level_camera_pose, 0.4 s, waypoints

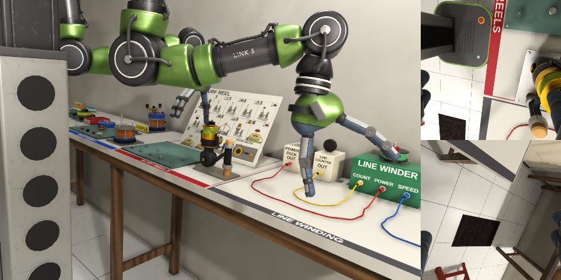R 250 154 538, 52 82 -24, 81 -56 -14, 126, tips 0 -75 146, 12 74 147, -12 74 147. L -49 151 1044, -14 98 -16, 66 21 72, 126, tips 0 72 147, 12 -74 147, -12 -74 147. Base. Camera 338, 1 21 98, 100 -7 0
R563538385552582476581444486126t500500500i500500500m500500500 L488538511486598484566521572126t500500500i500500500m500500500 B500500500

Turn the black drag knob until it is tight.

L489538516486598484566521573126t500507497i500499500m500500501
